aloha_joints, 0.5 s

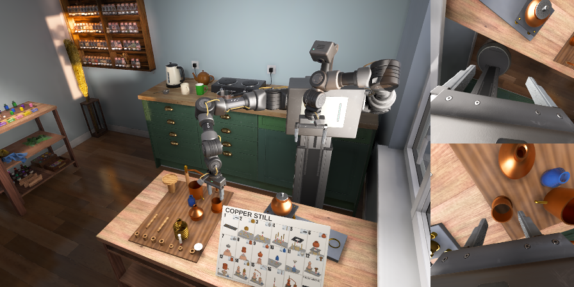R joints 98 62 -124 96 -63 1 -34, 463 -502 109, 0 0 -100, -40 -92 0, 66. L joints 127 -8 -88 115 -69 31 -140, 311 -62 386, 0 0 -100, 0 -100 0, 110. Torso joints 784. Base. Camera 1532 -152 1079, -82 -25 -51, -25 96 -7
[2.225, -0.143, -1.538, 2.002, -1.203, 0.549, -2.452, 1.00, 1.716, 1.086, -2.169, 1.669, -1.096, 0.023, -0.597, 0.60, 0.784, 0.000, 0.000, 0.000]

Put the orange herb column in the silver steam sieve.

[2.219, -0.146, -1.542, 2.005, -1.201, 0.541, -2.448, 1.00, 1.676, 1.092, -2.134, 1.662, -1.095, 0.005, -0.605, 0.60, 0.787, 0.000, 0.000, 0.000]
